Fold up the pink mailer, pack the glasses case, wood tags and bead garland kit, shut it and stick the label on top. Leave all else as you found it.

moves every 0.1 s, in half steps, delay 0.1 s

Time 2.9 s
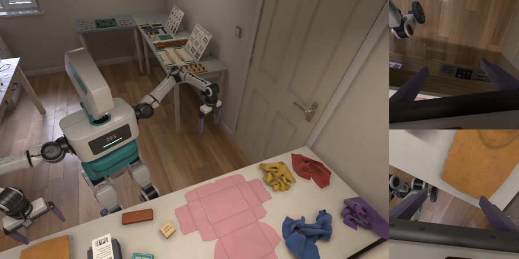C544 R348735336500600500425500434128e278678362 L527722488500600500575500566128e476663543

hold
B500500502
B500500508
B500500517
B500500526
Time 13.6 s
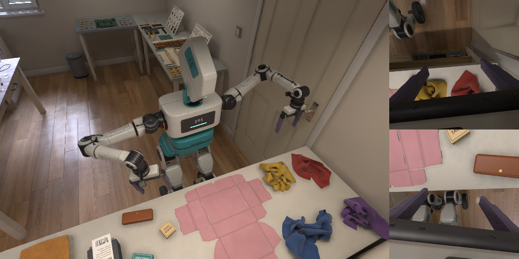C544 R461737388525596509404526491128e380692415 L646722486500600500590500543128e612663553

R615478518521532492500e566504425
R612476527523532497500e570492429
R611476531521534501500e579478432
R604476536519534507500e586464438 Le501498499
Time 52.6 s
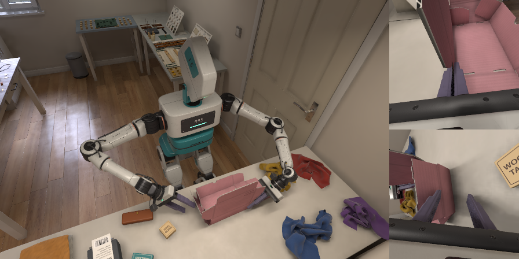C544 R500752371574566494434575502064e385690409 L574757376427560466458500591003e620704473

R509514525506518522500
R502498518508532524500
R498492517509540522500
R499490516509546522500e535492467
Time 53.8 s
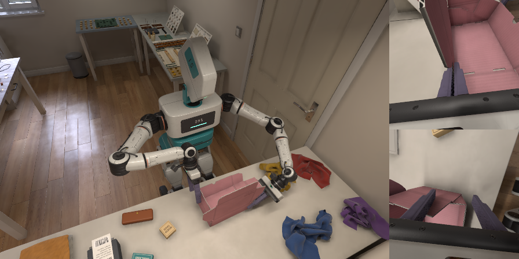C544 R509748384510592463474538589090e431678383 L574757376428560465457500590003e621704473

R533494462499516499500e540490496
R533496462501502499500
R531496477501484499500
R527496492499466499500
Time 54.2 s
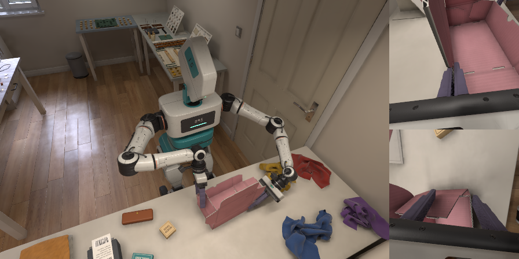C544 R514747378507593463480538590090e437677382 L575757375429560464455501589003e621704474

R528500502506452500500
R524506506517446505500
R519516507527452512500
R516522507532460519500
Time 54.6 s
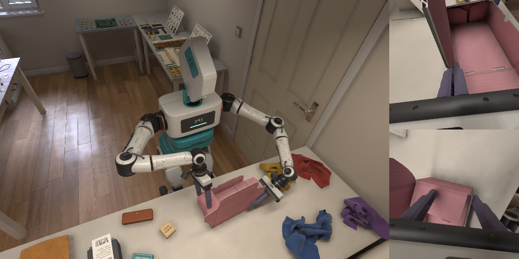C544 R518747378515595474451530582091e434678382 L575757376428560464456500590003e621704474

R502524516529458522500
R486522526523448519500
R475522520517426517500
R472522509510404515475
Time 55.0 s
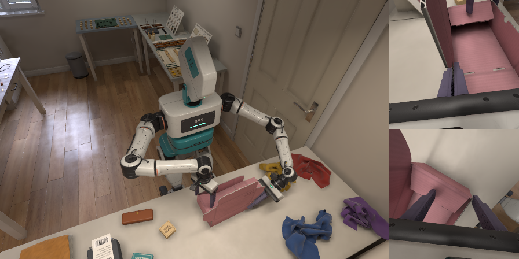C544 R518750381505600495422507562091e439680381 L574757376428560465457500590003e621704473

R477520498500396511500e494504500
R487518493492396506460
R496518493489400506500
R503520497487406507487
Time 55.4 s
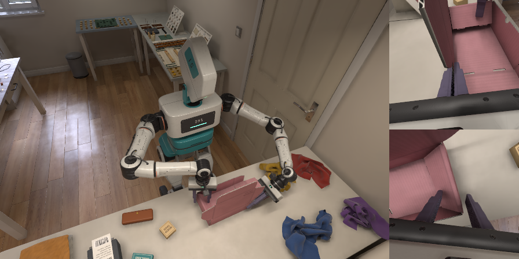C544 R515753381502600494400501491051e439682381 L573757376427560466458500591003e621704473

R507526501490438504500
R506532503
R501532501499496501500
R499528499500500503460
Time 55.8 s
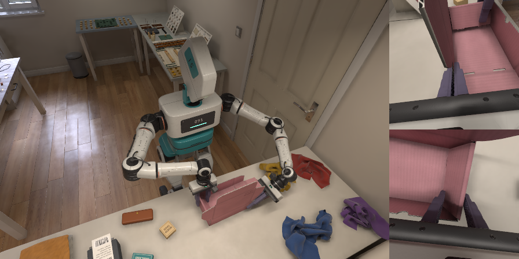C544 R516758381502599489410498457045e440684381 L573757376427560466458500591003e621704473

R494518497501500499460
R491510497503498497490
R486510495501498499490
R481508493500498500490
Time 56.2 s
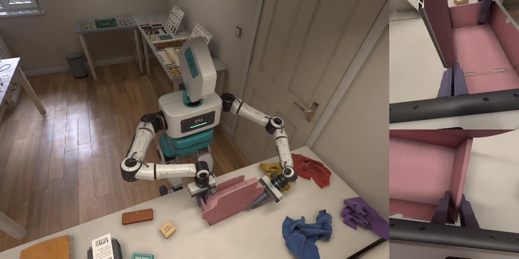C544 R516760380505599491410500457022e438685381 L574757376428560466457500590003e621704473

R481508493499500501490
R487508496500500503490
R491508497499498504490
R493508499499498504491
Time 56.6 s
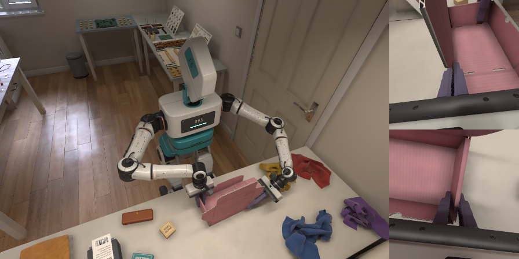C544 R514760380507599491410502457017e435686381 L573757376428560466457500590003e621704473

R493508499499498504492
R494508500499498504492 L506502497
R494508500499498504493
R497508500500498503494
